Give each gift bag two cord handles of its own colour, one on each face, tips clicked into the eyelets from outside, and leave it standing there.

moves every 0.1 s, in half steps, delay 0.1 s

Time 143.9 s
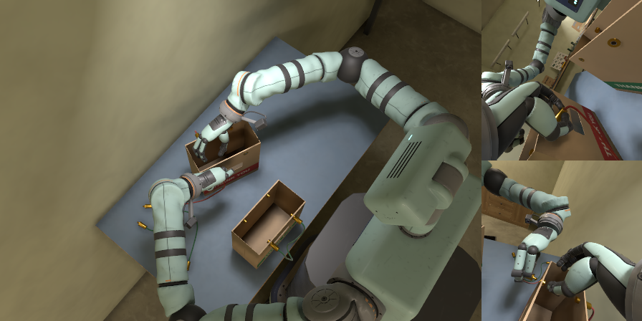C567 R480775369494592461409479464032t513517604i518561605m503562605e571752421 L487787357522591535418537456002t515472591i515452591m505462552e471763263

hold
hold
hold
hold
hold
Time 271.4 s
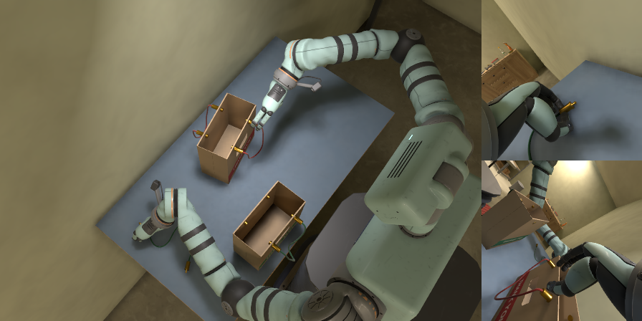C567 R512774392463591479452463420032t513517605i518562606m503562605e608751435 L430829333483597517571500571000t515471589i516453590m505463559e498798282

R497496457503500500500 L503482498t502484492m500500497
R497496430506500501500 L503472498500504500500t501488495i502512494
R495494411507500502500 L506468498498510501500t501493497i501509496m500500497
R495494404505500504500 L510468497498518504500t501494497i501507496
R493494402505500504500 L514470499498526504500m500500497
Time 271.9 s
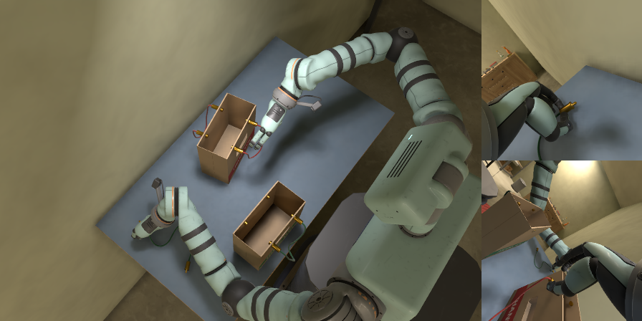C567 R510774371462591484453466419032t513517605i518562606m503562605e601749434 L432822333483597518578502563001t515471589i515452592m505463555e498799280

R493496402505500504500 L516474501498532504500
R493496402507500502500 L518476501496534505500e487498457
R493494402507500502500 L520476500496536505500m500499499
R495494404507500502500 L520476500499538506500t501492497i502508495m500499499
R495496404508500501500 L520478500499538506500t501490496i502510494
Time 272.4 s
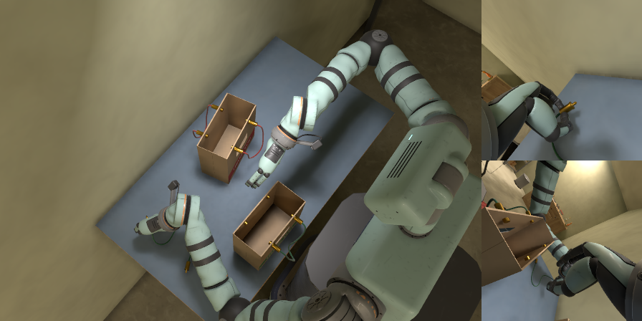C567 R508773347460591489453470417032t513517605i518562606m503562605e581746428 L436816334484597521593507537001t515472589i516452591m505463553e496799269

R495496404510500500500 L520478500499536506500t501489495i502512493
R495496404512500499500 L518476501499536506500t502487494i502513492
R495498408512500499500 L518476501499538506500t503486493i502515490e481480452
R497504437509500498500 L520476500500538507500t503487494i502513492e482476451
R500508470 L520476500500536507500t502486493i503514491e485476454
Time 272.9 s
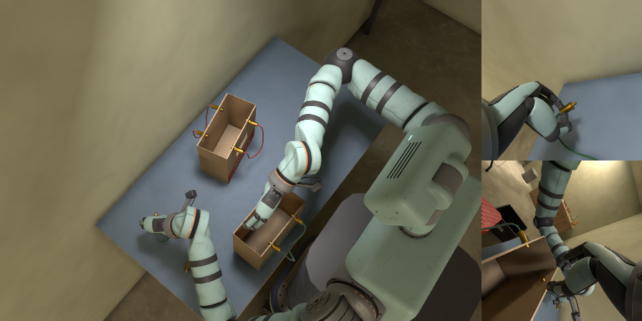C567 R506774323461592499453480414032t513517605i518562606m503562605e560744413 L441810334486596525599514499001t515471589i516453591m505462553e493795256

R504504492 L521476501502536506500i503513491
L521476504502538506500i503514491
L520474503502538506500t503484491i504515489
L520476500502536506500
L517478499504536505500
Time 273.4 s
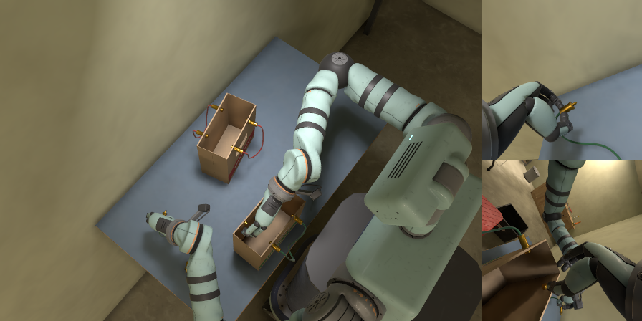C567 R506775323461592499453479414032t513517605i518562606m503562605e559745412 L446805334490595530593520469001t515471589i516453591m505462553e490789244

L516478501504538505500t502486493i503514491
L514480499504538505500t502485493i503515490
L513482500504538505500t502484492
L510484500504536505500i503516489
L509484498505536504500
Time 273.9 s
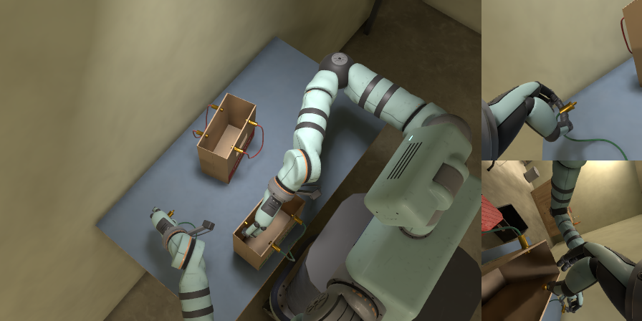C567 R506775323461592499453479414032t513517605i518562606m503562605e559745412 L449801335497594535575526439001t515471589i516453591m505462553e487780234

L509484498505538504500t503486493i503514490
L510486500505538504500t502488494i502513491
L510486500504538502500t503486493i503514490
L510484500505538504500t502484492i503516489
L510484500505536504500
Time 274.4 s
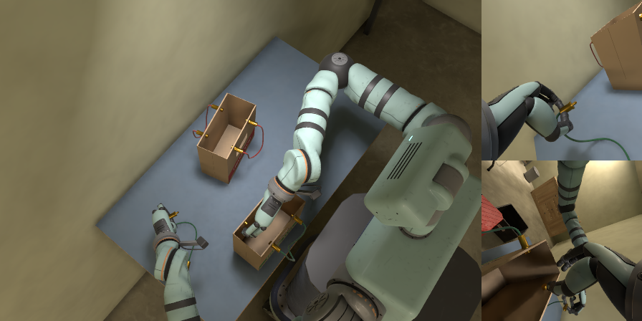C567 R506775323461592499453479414032t513517605i518562606m503562605e559745412 L452798334507592539548531418001t515471589i516453591m505462553e484770229

L507484500505536504500t502488494i503512492m500500499
L509484498506538501500t501493497i501509495m500499499
L510484500506538501500t501494498i501507496
L511482502507538502500t501494498
L514482502506538501500
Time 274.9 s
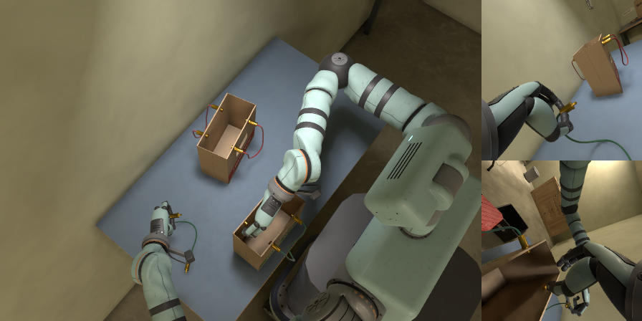C567 R506775323461592499453479414032t513517605i518562606m503562605e559745412 L454794334519590539517536408002t515472590i515453591m505462552e482769232

L522482499504538499500
L532480496503538500500
L545476493501538502500
L554474492501538502500t502492496i502508495m500501501
L563472490500538500500t502490495i502510494
